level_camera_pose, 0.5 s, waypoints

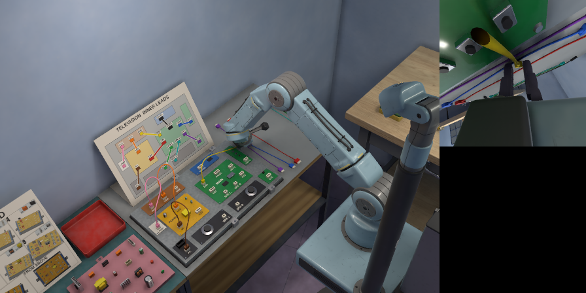R 21 1325 1314, 23 85 48, -56 -29 78, 16. Base. Camera 1343, -5 71 70, 100 7 0
R505831578523585548444471578016 B500500500

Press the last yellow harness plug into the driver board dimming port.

R505831578523585548444471578000
